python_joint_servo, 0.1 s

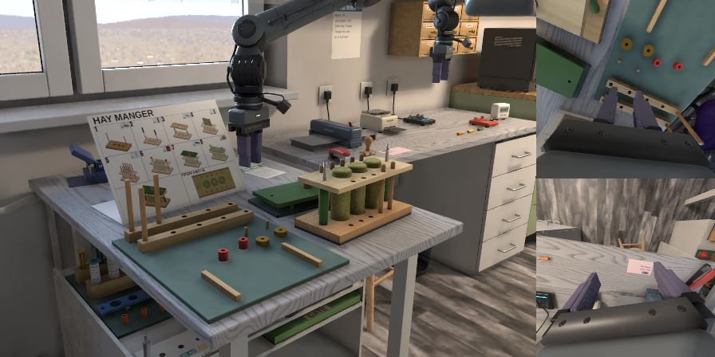R joints 64 73 -85 142 -83 -21 157, 253 -300 1042, 0 0 -100, 0 100 0, 94. L joints 65 63 -102 31 -61 22 64, 378 736 939, -1 0 -100, 2 100 0, 30. Torso joints 577. Base. Camera -305 1644 1253, 54 -78 -30, -82 -57 0
right.servo_j([1.111, 1.281, -1.483, 2.485, -1.453, -0.359, 2.747])
right.gripper.move(0.094)
left.servo_j([1.135, 1.095, -1.777, 0.540, -1.069, 0.379, 1.117])
left.gripper.move(0.030)
torso.move(0.577)
base.move(0.000, 0.000, 0.000)

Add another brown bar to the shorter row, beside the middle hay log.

right.servo_j([1.112, 1.279, -1.482, 2.483, -1.454, -0.358, 2.748])
left.servo_j([1.137, 1.090, -1.781, 0.531, -1.071, 0.384, 1.115])
base.move(0.041, 0.034, 0.000)
